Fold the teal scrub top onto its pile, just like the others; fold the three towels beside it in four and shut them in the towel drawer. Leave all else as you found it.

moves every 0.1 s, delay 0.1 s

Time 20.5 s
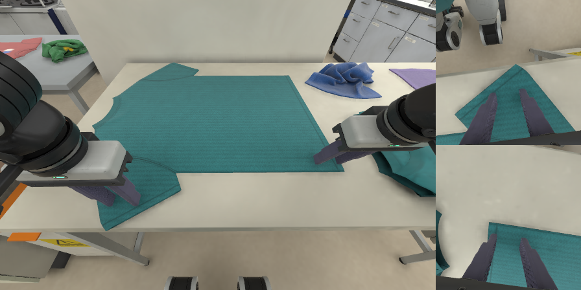C548 R566586313500594534400500498042e631529252 L449587287500600509400500499041e375523269 E500549

hold
L500500500
hold
hold
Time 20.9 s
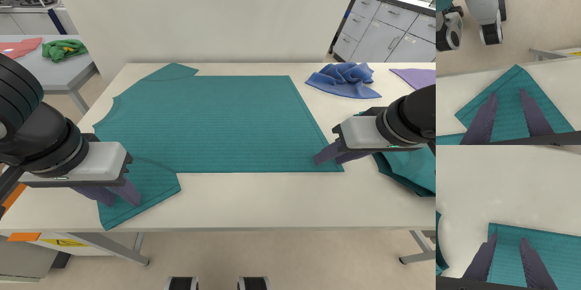C548 R566586313500594534400500498042e631529252 L449587287500600509400500499041e375523270 E500549

R501501500 L500501500
R500503500 L500503500
R500504500 L500504500
R500505500e501497498 L500505500
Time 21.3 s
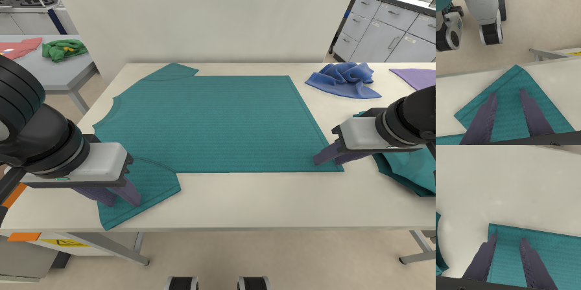C548 R567587313500594534400500498042e632529251 L449588287500600509400500499041e375524270 E500549

R500504500e500498498 L500504500e500498500
R500503500 L500503500
hold
L500501500
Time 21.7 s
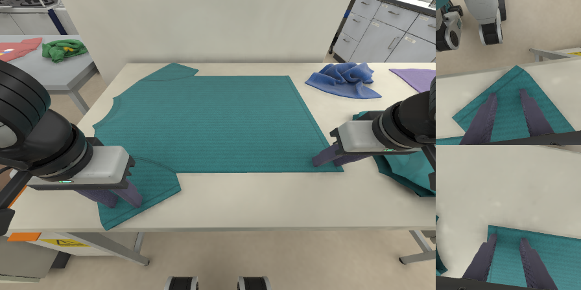C548 R567589313500594535400500498042e632529251 L449589287500600509400500499041e375523270 E500549

hold
hold
hold
R500501500 L500501500
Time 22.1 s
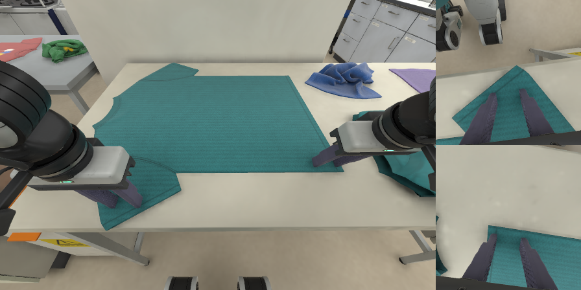C548 R567589313500594534400500498042e632529251 L449589287500600509400500499041e375523270 E500549

R500502500 L500502500
R500503500 L500503500
R500504500 L500503500
hold
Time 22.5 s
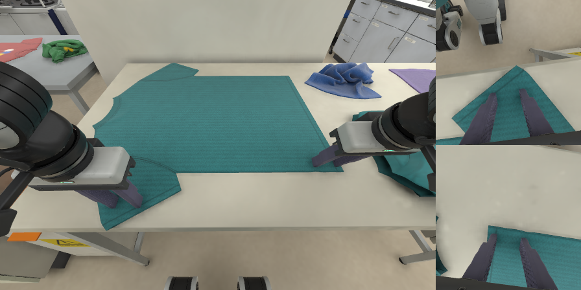C548 R567589313500594535400500498042e632529251 L449590287500600509400500499041e375524270 E500549

hold
R500504500499500500490 L500503500500500500488
R499504500499500500490 L501503500
R497504500500500501490 L503503500
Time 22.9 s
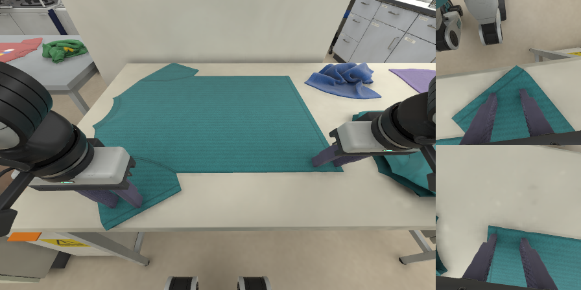C548 R567589313500594535400500498042e632529252 L449590287500600509400500499041e375524270 E500549

R496504500 L504503500
R496504499 L504503500
R498504499499500500495 L502503500499500500497
hold
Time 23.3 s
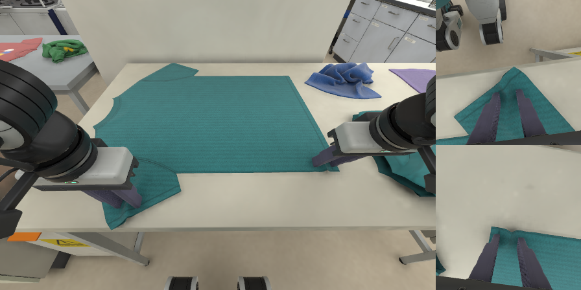C548 R565589313499594535400500499032e631529252 L451590287500600509400500499027e376523271 E500549

hold
hold
hold
hold
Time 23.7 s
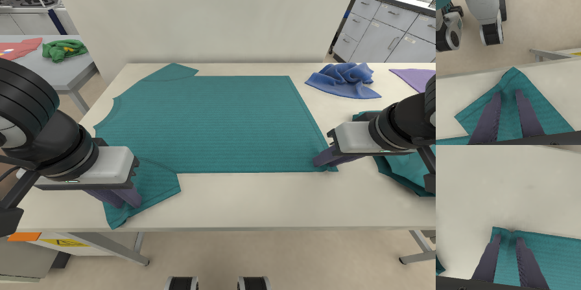C548 R565589313499594535400500499028e631529252 L451590287500600509400500499027e377523272 E500549

L500503500500500500503
hold
hold
R498504500499500500490 L501503500500500500490
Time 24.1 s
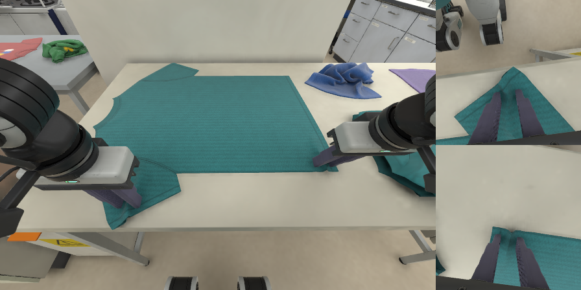C548 R565589313499594535400500499028e631529252 L451590287500600509400500499027e377523272 E500549

R497503500499500500490 L503503500
R496503500499500500490 L503503500
R496503500 L504503500
L502503500500500499497
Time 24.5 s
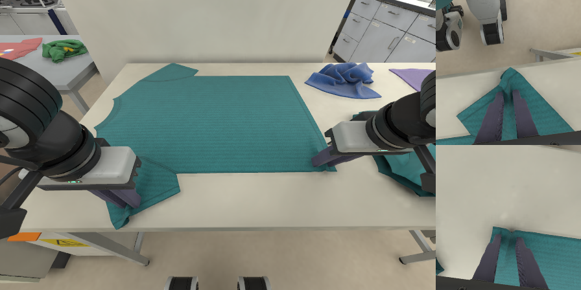C548 R564589313500594535400500499018e630528254 L452590287499600509400500499017e378523273 E500549

R499503500500500501497
L500503500500500500500
hold
hold
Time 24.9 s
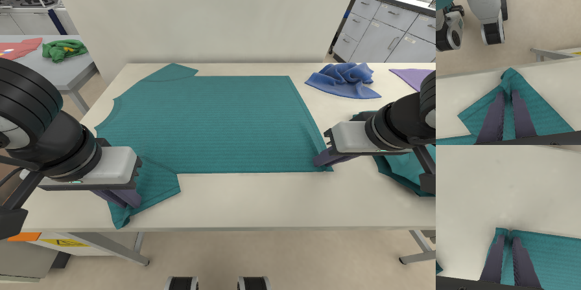C548 R564589313499594535400500499016e631528254 L452590287500600509400500499015e377523273 E500549

hold
R499503500499500500492 L502503500500500500493
R497503500499500500492 L503502500500500500493
R497503500 L503502500500500500493
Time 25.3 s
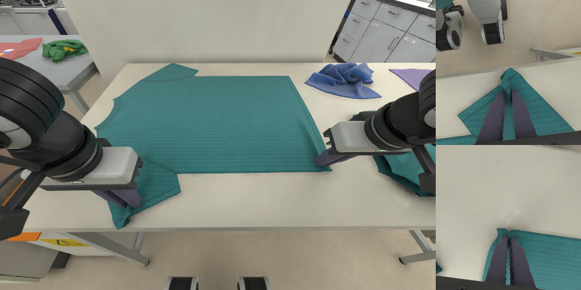C548 R564589313500594534400500499006e630528255 L453590287500600509400500499014e378523274 E500549

R497503499 L503502500
R497503499
L501502500499500500495
hold
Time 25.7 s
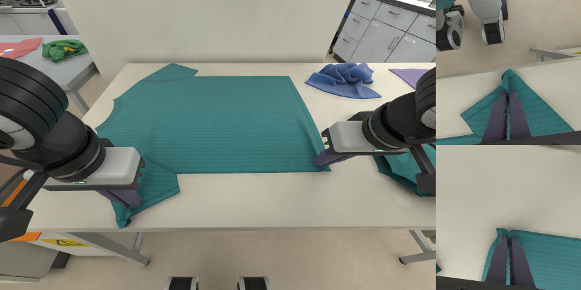C548 R563589313500594534400500499006e630528255 L453589287500600509400500499004e379522274 E500549

hold
hold
hold
R499499500 L500496501
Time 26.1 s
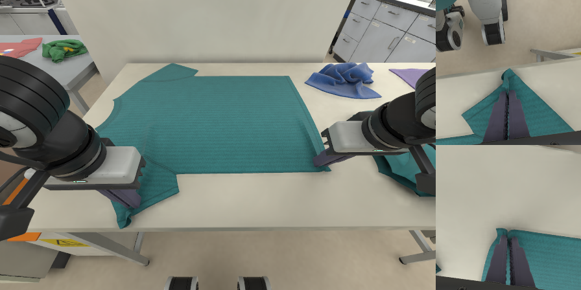C548 R563589313500594534400500499006e630528255 L453590287499600508400500499004e379522274 E500549

R499495501498499500500 L500489502
R499490503497499500495 L500479504
R500485503497500500500 L500472506
R500483503497500500500 L500469508
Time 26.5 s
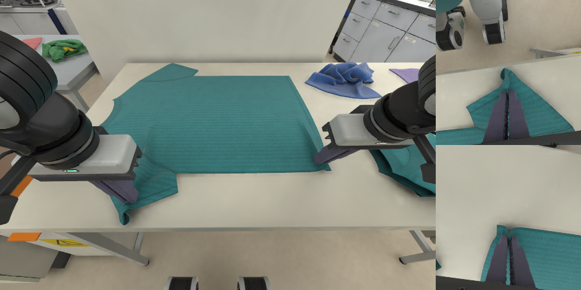C548 R563585313500595531400500498006e629526257 L453581289500600508400500499004e379519274 E500549

R500483505497500500500 L500470509500500500500e501486497
R500486506496500500500 L500474511e502487498
R500489506496500500500 L500477512
R500490508497500500500 L500481514
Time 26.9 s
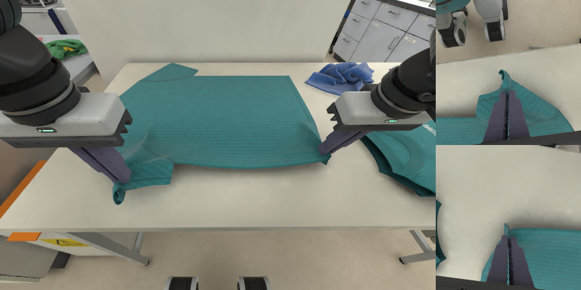C548 R562579315499597526400500498004e627524259 L453570293500600508400500499004e380515273 E500549

R500491508498500500500e495492506 L500483517
R500492509498500500500 L499484519
R500492510498500500500 L499484520
R500492511497500500500 L500485521
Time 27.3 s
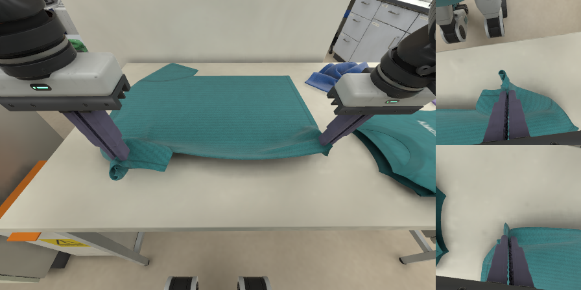C548 R562574320499598522400500498004e625521263 L453561301500600508400500499004e383512275 E500549

R500492511497500500500 L500486522
R500493511497500500500 L500486523
R500493512498500499500 L499487524501500500500
R500494512498500499500 L499488524e508494505
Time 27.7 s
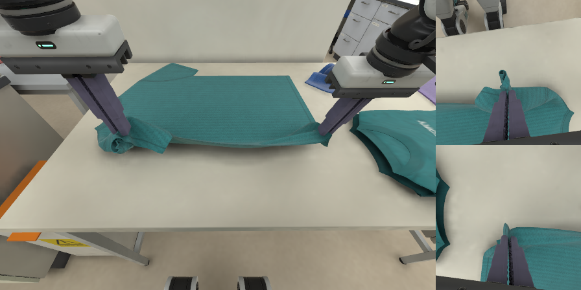C548 R562571325500598517400500498004e621519268 L453555311500600508400500499004e387510278 E500549

R499494512497500500500 L500490524e508494505
R500496513497500500500 L500491526
R500497514497500500500 L500493529
R500498516497500500500 L499496533e512492506
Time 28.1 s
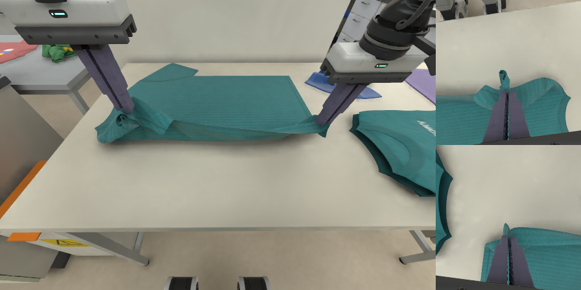C548 R562569330500599512400500498004e617517273 L453551323500600508400500499004e392508282 E500549

R500498517497500500500 L499498536e514490506
R500499518497500500500 L499498537e516494509
R500500518497500500500 L500500535
R500501514498500500500 L500501528
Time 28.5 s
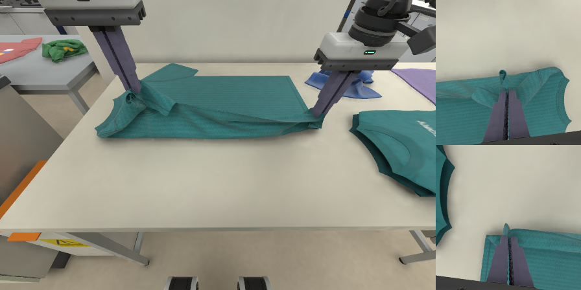C548 R562568337499600508400499498004e613517277 L453551336500600508400500499004e397506284 E500549

R500501509499500499500 L500501519
R500500504 L500500509
R500500501500500500500 L500500503
R500500500
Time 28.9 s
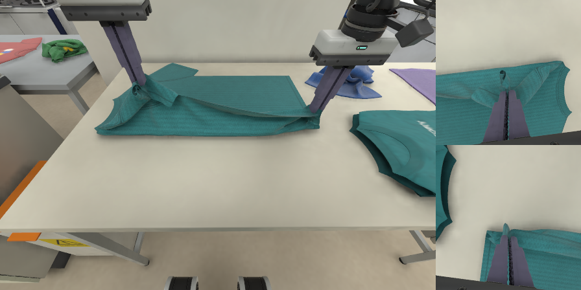C548 R562569341500600506400500498004e610516280 L453551344500600509400500499004e402506287 E500549

hold
hold
hold
hold
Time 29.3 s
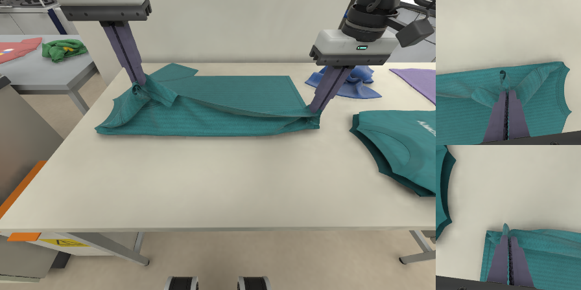C548 R562569341500600506400500498004e610516280 L453551344500600509400500499004e402506287 E500549

hold
hold
hold
hold
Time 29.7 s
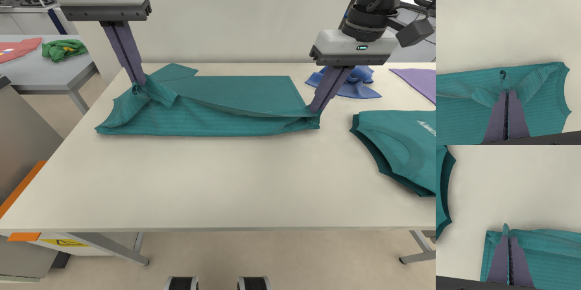C548 R562569341500600506400500498004e610516280 L453551343500600509400500499004e402506287 E500549

R500501501499500500500 L500501502499500500500
R500502502498500500500 L500503504
R500503504497500500500 L500505507498500500500
R500504505496500500500 L500507510497500500500
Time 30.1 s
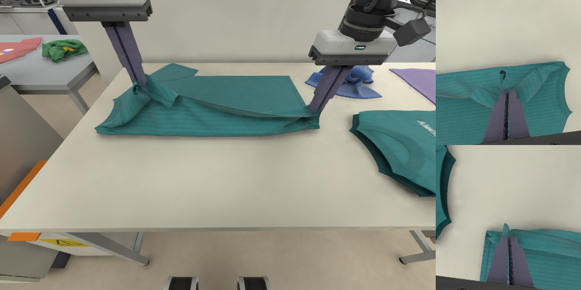C548 R562569341500600504400500498004e609516281 L453552345500600507400500499004e402506288 E500549

R500505506495500500500 L500509513496500500500
R500506507494500500500 L500511516496500500500
R500507508494500499500 L500513517495500500500
R500508508494500499500 L499514518496500500500
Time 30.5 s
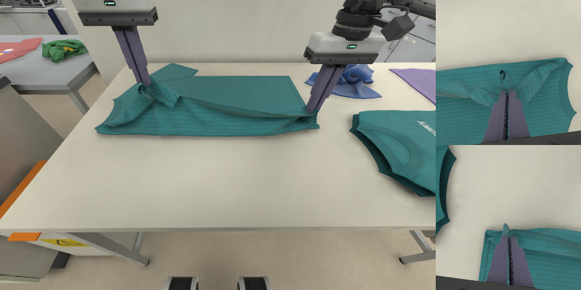C548 R562571344500600495400500498004e605517285 L453556351500600501400500499004e408508292 E500549

R500508508494500500500 L499516518497500500500
R500509507494500500500 L500517518497500500500
R500509507494500500500 L500519517
R500509507495500500500 L500520516
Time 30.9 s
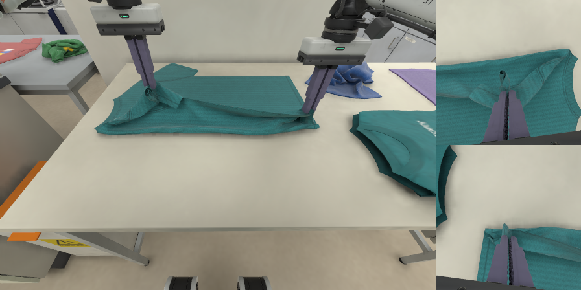C548 R562576348500599485400500499004e596519291 L452564359500600494400500499004e419513298 E500549

R499510506496500499500 L500520515
R500510505496500499500 L500520514
R500509504497500500500 L500520512501500500500
R500508503497500500500 L500519510502500500500
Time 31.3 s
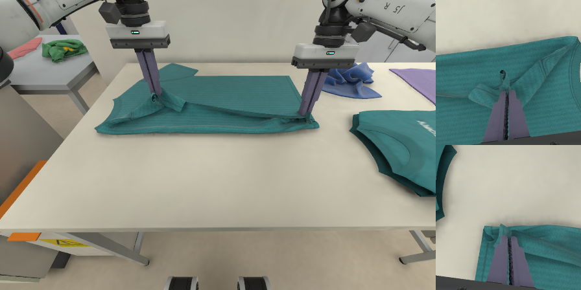C548 R562579350500598479400500499004e591521294 L452572365500600495400500498004e424517300 E500549

R500507503498500500500 L500517509503500500500
R500507503498500500500 L500516508503500500500
R500507503 L500514506502500500500
R500506502499500500500 L500511505502500500500
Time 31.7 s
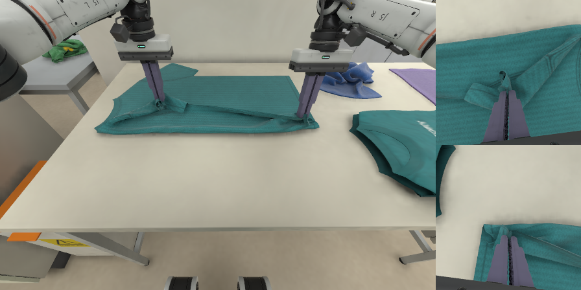C548 R562583351500597476400500499004e587523296 L452580368500600498400500499004e424521301 E500549

R500503501499500500500 L500508503
R500502500 L500505502501500500500
hold
hold
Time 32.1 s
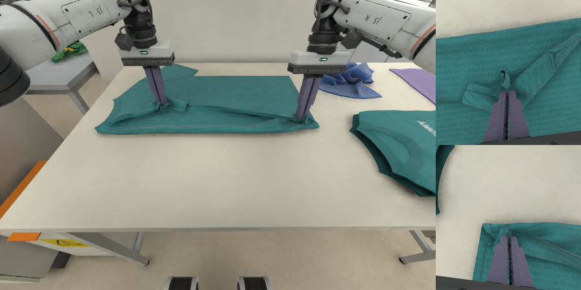C548 R562584351500597475400500499004e585524297 L452583370500600500400500498004e423523301 E500549

L500500500
hold
hold
hold
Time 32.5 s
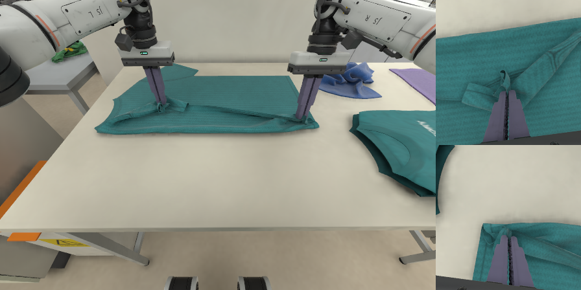C548 R562584351500597475400500499004e585524297 L452583370500600500400500498004e423523301 E500549

hold
R500499499 L500498498
R500497498 L500495495
R500494496 L500491490
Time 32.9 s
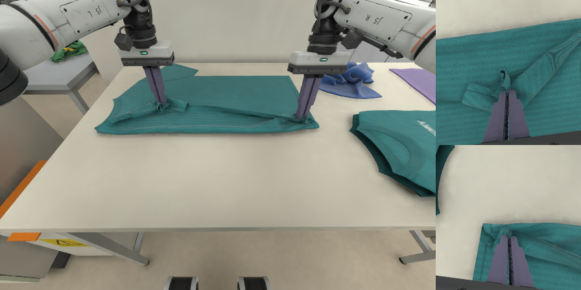C548 R562584351500597475400500499004e586524297 L452582369500600500400500499004e423523301 E500549

R500492494 L500488486499500500500
R500490493 L500484482498500500500
R500488491 L500481480498500500500
R501487489 L500479476498500500500
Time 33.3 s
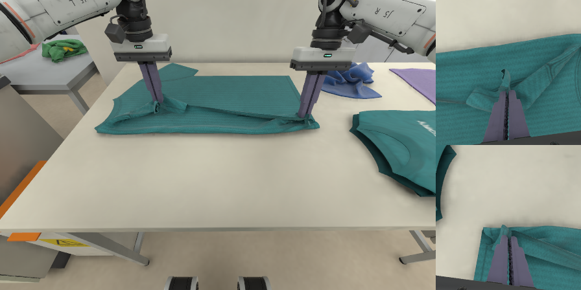C548 R562579348500597475400500499004e589522295 L452575361500600499400500498004e415518298 E500549

R501486488 L501478474497500500500
R500486487 L501477472497500500500e485486489
R500486486e510490493 L501476470497500499500
R500486485e510486491 L500477469497500500500
